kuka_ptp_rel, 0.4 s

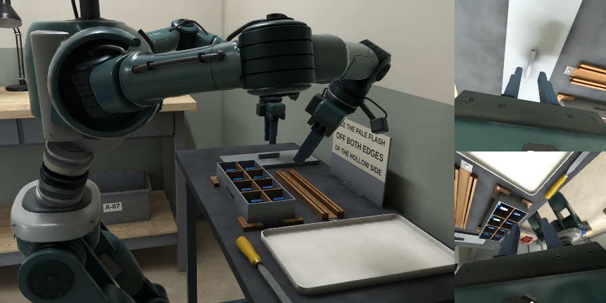R joints 109 52 -110 95 -50 90 79, 410 -223 194, -37 31 -87, -66 -75 1, 41. L joints 104 40 -123 79 -74 69 34, 540 276 80, 0 0 -100, 1 -100 0, 30. Torso joints 387. Base. Camera 42 -955 451, 27 92 -30, 96 -28 1

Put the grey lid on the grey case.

R: PTP_REL {A1 0.03, A2 -0.14, A3 -0.02, A4 -0.20, A5 0.05, A6 0.24, A7 0.03}
L: PTP_REL {A1 -0.37, A2 0.05, A3 -0.12, A4 0.18, A5 -0.26, A6 -0.47, A7 0.20}
L: GRIP(22.4)
